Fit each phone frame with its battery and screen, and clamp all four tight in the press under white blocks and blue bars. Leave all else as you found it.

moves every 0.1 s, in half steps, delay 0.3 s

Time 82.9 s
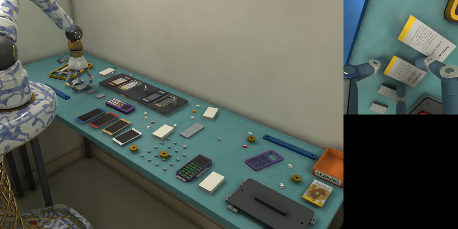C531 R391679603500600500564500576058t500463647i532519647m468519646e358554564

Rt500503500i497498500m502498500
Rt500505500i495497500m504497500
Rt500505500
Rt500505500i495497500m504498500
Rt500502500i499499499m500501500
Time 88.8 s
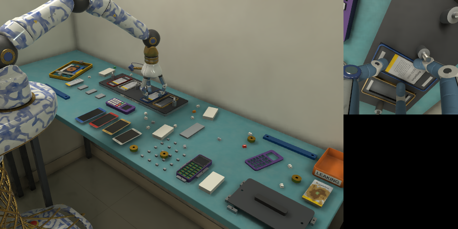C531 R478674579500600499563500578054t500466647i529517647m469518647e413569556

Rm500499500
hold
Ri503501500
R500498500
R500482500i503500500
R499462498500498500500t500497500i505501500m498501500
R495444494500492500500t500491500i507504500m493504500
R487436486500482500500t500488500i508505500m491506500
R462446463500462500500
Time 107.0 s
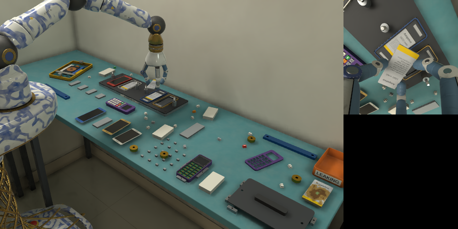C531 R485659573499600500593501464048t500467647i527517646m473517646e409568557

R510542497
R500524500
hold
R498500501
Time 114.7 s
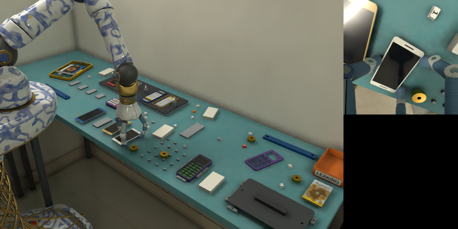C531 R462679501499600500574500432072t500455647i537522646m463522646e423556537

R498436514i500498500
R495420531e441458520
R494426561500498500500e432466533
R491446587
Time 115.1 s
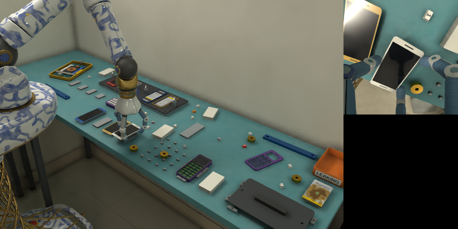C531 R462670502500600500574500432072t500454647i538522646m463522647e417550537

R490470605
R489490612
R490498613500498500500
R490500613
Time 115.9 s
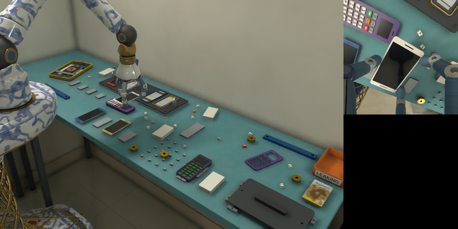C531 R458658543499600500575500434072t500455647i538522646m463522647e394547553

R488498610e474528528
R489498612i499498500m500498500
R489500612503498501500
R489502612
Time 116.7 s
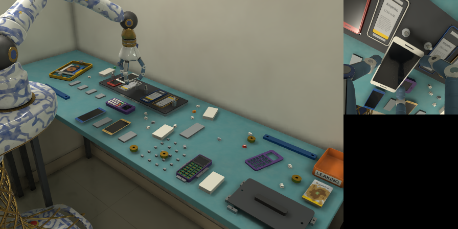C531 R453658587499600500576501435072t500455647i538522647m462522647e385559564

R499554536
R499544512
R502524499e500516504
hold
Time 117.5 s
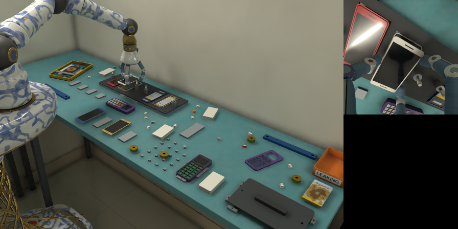C531 R452670605499600500577501436072t500455647i538522647m462522647e387574570

R502512499499498498500
R502514499499498498500
R500512500
R500510500
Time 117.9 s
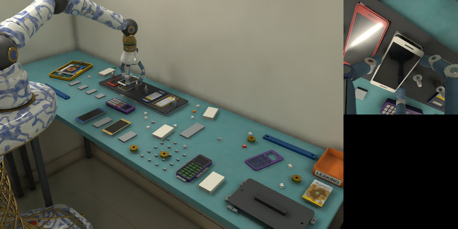C531 R452672605499600500577501437072t500455647i538522647m462522647e387575570

R500508500
hold
Rt500503500m500499500
Rt500501500i500499500
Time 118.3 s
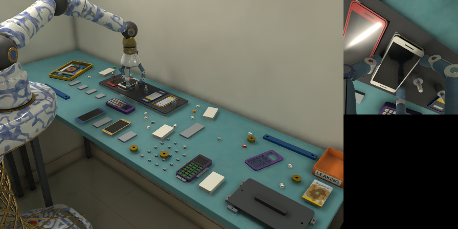C531 R452674605500600500578500437072t500455647i538522647m462522647e387576571

Rt500499500i501500500m499500500
Rt500499500i501501500m499501500
Rt500498500i502501500m498501500
Rt500498500i503502500m497502500
Rm496502500
Ri502501500m497501500
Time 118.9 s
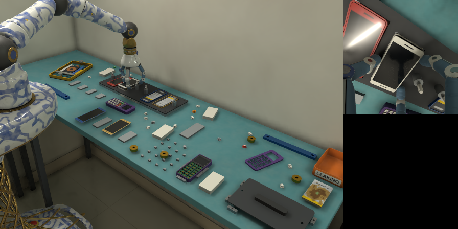C531 R452674605500600500578500437075t500453647i538523647m462523647e387576571

hold
Ri501500500
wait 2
R502482499
R501462497500498500500t500503500i498499500m502499500
R498444496500490500500i497498500m503498500
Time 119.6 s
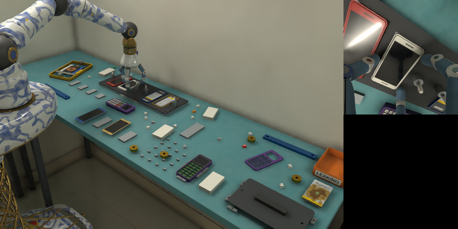C531 R452674605500600500578500437081t500451647i541524647m458524647e387576571

R496438491500480500500i498499500m502499500
R485448474500458500500t500503500i497498500m503498500
R475464457498438501500t500500499i501500500m500500499e474444484
R468478447498428501500i501500500m499500500e474442479
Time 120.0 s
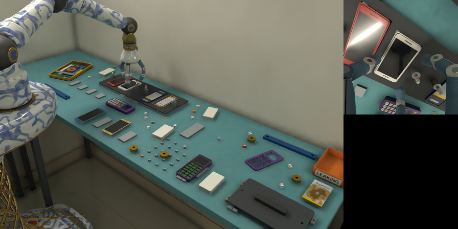C531 R452666605500600500581500441076t500454647i540523647m460523647e386569569

R466486443498426501500t500499500m499501500e479442475
R465494441500424500500e483444470
R467496440500426500500
R467498440498426501500
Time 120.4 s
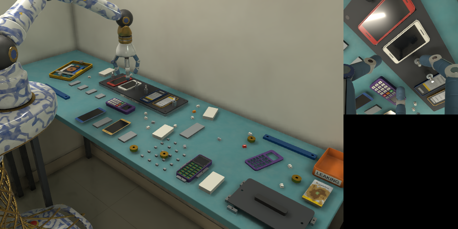C531 R447659597500600500597500475075t500454646i539522647m461522646e382560566

R468498442498426501500
R466500443498426501500
R465500441498426501500
R465498441498426501500e502458459
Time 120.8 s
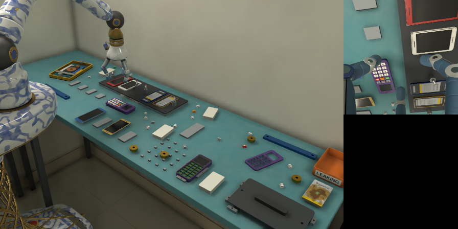C531 R440658584500600501596500529076t500454647i540523647m460523647e379548558

R467498440498426501500e504462458
R467500440500426500500e508464456
R468500442500428500500
R466500443498428501500
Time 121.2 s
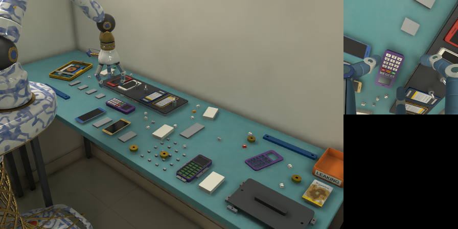C531 R433658572500600500567500574076t500454647i540523647m460523647e380537549

R468500442498426501500
R468506442498426501500
R468514442498426501500
R469526449498428501500
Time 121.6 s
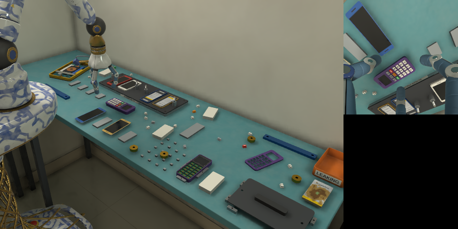C531 R426658559500600500519500598076t500454647i540523647m460523647e382530539

R473536453500428500500
R480546463500426500500
R485554474498430501500
R491552486498452501500
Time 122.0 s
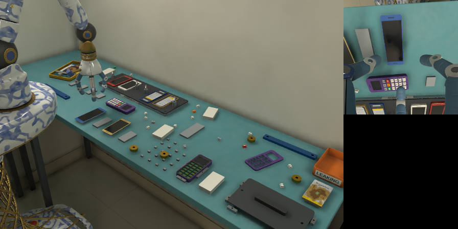C531 R418662546500600500459500591076t500454647i540523647m460523647e389526530

R496542495501476502500
R499524498
R500508500500498500500
hold
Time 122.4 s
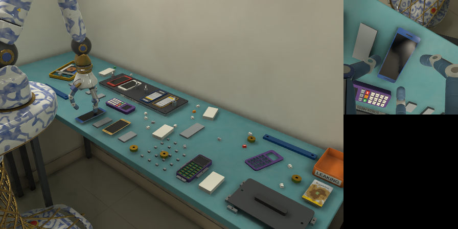C531 R415673541500600499425500566076t500454647i540523647m460523647e400532531

hold
R502508499
R502518499
R500520500
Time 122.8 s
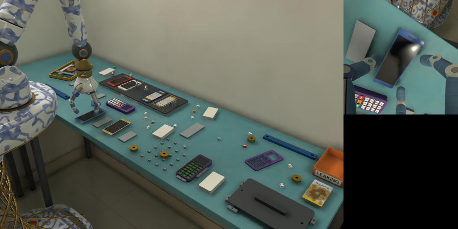C531 R415675541499600499424500564076t500454647i540523647m460523647e401533532

R500516500502500499500
R500510500
R502506499
R500504500
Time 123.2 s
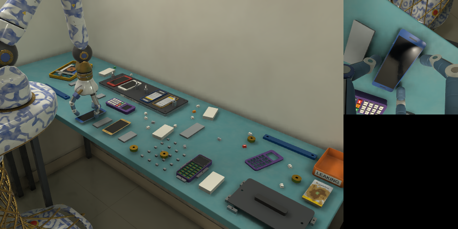C531 R415678541499600499424500565076t500454647i540523647m460523647e404535533

hold
hold
Rt500505500i496498500m504497500
hold
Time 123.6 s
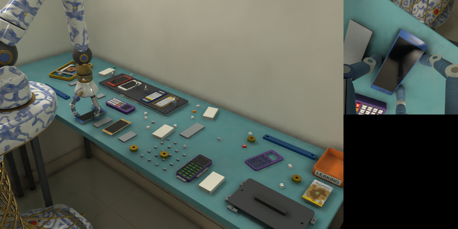C531 R415680541500600500424500565076t500454647i540522646m460523647e406536533

Rt500505500i496498500m504497500
Rt500505500i496498500m504498500
Rt500501500i496498500m501500500
Ri496498500
Ri499499500m499500500
Rt500505499i497498499m504497499
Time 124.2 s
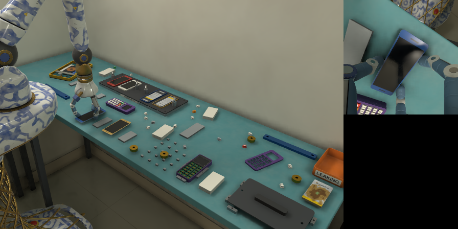C531 R415680541500600500424500565067t500459647i535521647m464521647e406536533

Rt500507499i495496499m507495499
hold
Rm504496499
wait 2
Ri498496500m501497500
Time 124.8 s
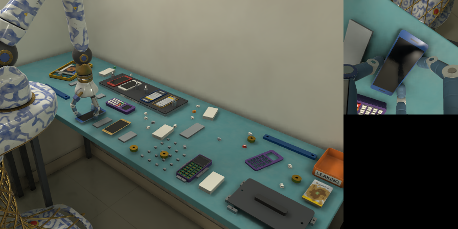C531 R415680541500600500424500565062t500459647i533520646m468520646e406536533

Rt500505499i499497500m500497500
R500494500i500497500
R500484500t500504499m500497500
R499472498
R502460499i500497499m499497499
R509440505e439460483
R522424514m500498500e428456479
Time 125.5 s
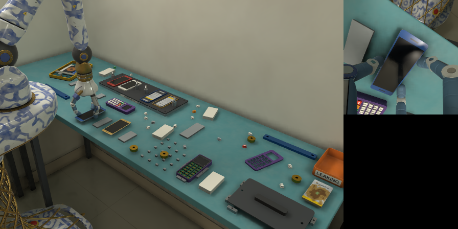C531 R415677541500600500424500565063t500459647i533520647m467520647e405535532

R543426530e449470482
R567442543i500498500
R583466553
R588486558
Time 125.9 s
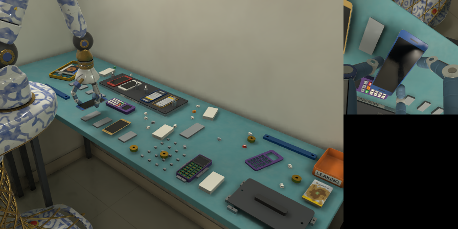C531 R418664543500600501424499565064t500459647i534520646m466520646e393527528

R589498557
R589500557
R590500559
R589500560
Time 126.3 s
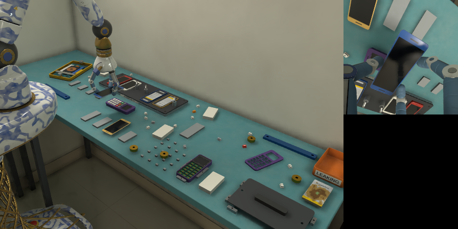C531 R438658556499600500424499565064t500459647i534520646m466520647e396530532

R589500560504500498500e540550532
R589500557
R588506558
R587516556
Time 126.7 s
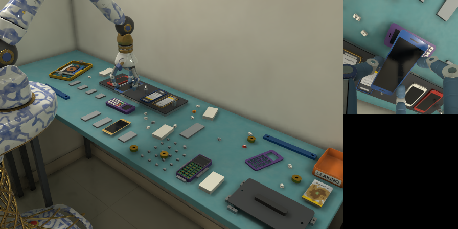C531 R455658567499600500424499565064t500459647i534520646m466520647e403538537

R571536546
R551552533
R527552518
R510542506
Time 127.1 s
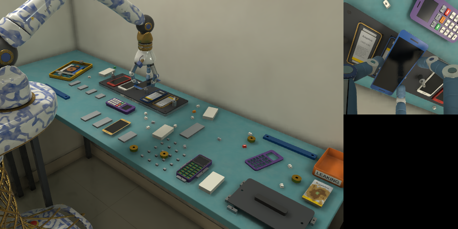C531 R475662580499600500423499564064t500459647i534520646m466520647e416556545

R500524500
hold
hold
hold
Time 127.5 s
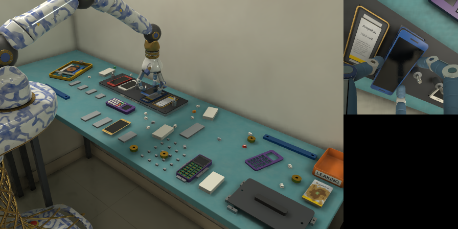C531 R478670583499600501424499564064t500459647i534520646m466520647e420564546

R498506501502498499500
R498512501
R498514501
R498514501
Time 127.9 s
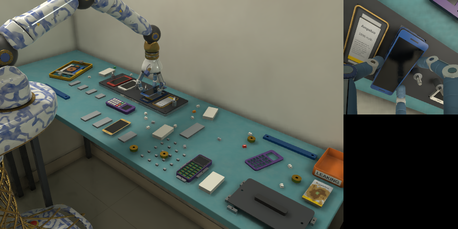C531 R478671583500600502423499564064t500459647i534520646m466520647e420564546

R500510500
R500506500
hold
Rt500503500i500498500
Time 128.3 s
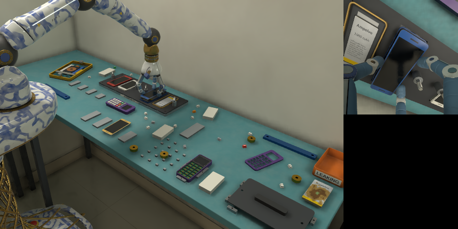C531 R478674583500600502423499564064t500459647i534520646m466520647e420565547

R500500500t500501500i500499500m500499500
Rt500499500i501500500m499500500
Rt500499500i501501500m499501500
Rt500498500i502501500m498501500
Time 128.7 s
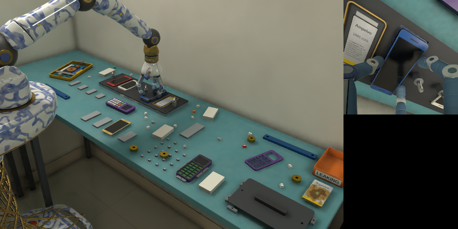C531 R478674583500600502423499564064t500458647i534520646m466520647e420565547

Rt500498500i503502500m497502500
Rm496502500
Ri502501500
Ri502500500
Rm499500500
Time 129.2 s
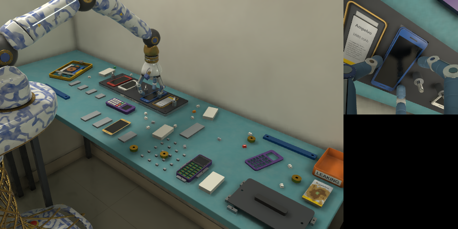C531 R478674583500600502423499564069t500456647i536521646m465521647e421565547

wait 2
R500482500
R500462500500502500500t500498500i503502501m498501500
R498446496500508500500t500496500i504502501m496502500
R495442489500520500500i503502500e478462495
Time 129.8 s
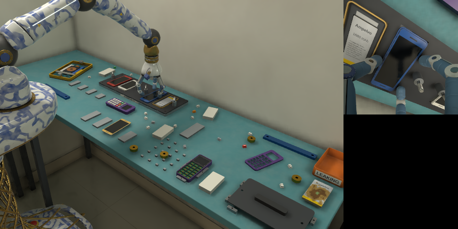C531 R478674583500600502423499564073t500455647i538522646m462522647e420565547

R489450472500542500500e471456496
R481464456501562502500e470454492
R476476445501570502500
R474486441498572501500
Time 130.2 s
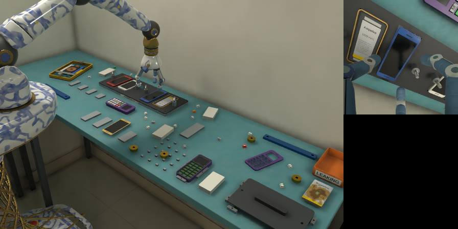C531 R477664582500600502428499569079t500452647i541524647m459524647e417559545

R473494440498572501500
R475498439499572503500
R475498439499572503500
R475500439498572501500
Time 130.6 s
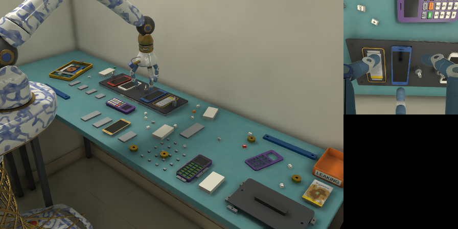C531 R472659570501600502475498597081t500452647i542524647m458524647e409547543

R473500440498572501500e477484502
R473500440499572503500e479486501
R474500441499572503500
R475500439499572503500
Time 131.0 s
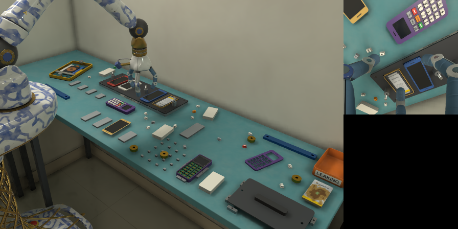C531 R467658557502600501528498596081t500452647i542524647m458524647e405542542

R473500440498572501500
R473500440498572501500
R473500440499572503500
R475504439499570503500e492496502
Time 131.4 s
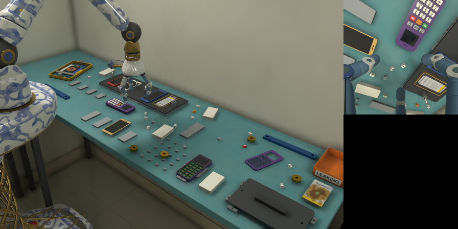C531 R461658544501600501573499568081t500452647i542524647m458524647e401539541

R476508441500572500500e495500504
R475516443500572500500
R477526447499572503500
R478536450499570503500
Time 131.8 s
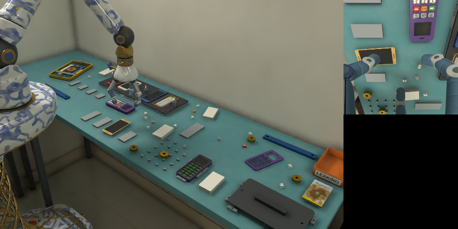C531 R456659533500600500596500528081t500452647i542524647m458524647e400538540

R484546461500572500500
R487554473500568500500
R493550486500548500500e529538515
R497540495500524500500
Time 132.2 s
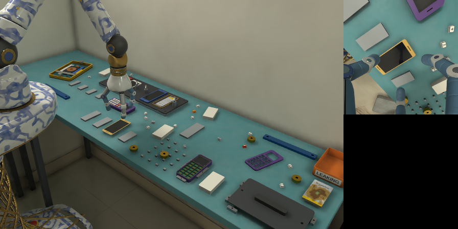C531 R451664521499600500597501475081t500452647i542524647m458524647e402540540

R499522498
R500508500
hold
R500500500500500500500
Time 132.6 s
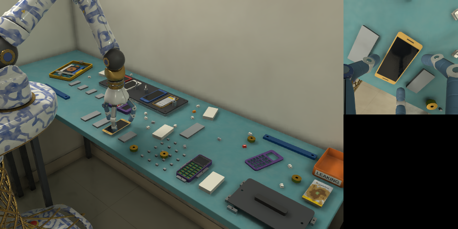C531 R450674517500600500581501442081t500452647i542524647m458524647e409547543

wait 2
R501506502
R501514502
R503518501
R500516500
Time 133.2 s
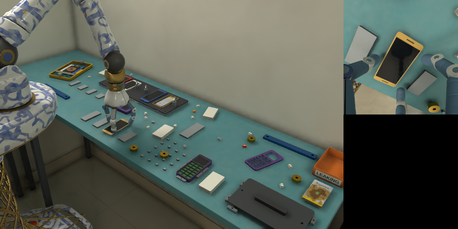C531 R450675517500600500581501441081t500452647i542524647m458524647e409547543

R500510500
R500506500
hold
hold
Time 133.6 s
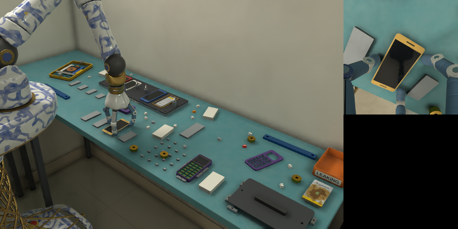C531 R450679517499600500581501441081t500452647i542524647m458524647e411550543

Rt500503500i498499500m503499500
Rt500505500i496497500m504498500
Rt500505500
Rt500505500i496498500m504497500
Rt500501499i496498500m504497500
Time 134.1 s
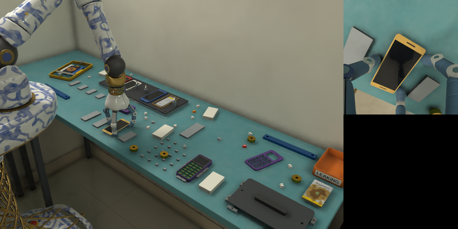C531 R450680517500600500581500441079t500453647i541524646m459524647e412550543

Ri500500501m504497500
Ri501500500m504497500
Rt500504500i497498500m502499500
Rt500507500i494496499m504498499
hold
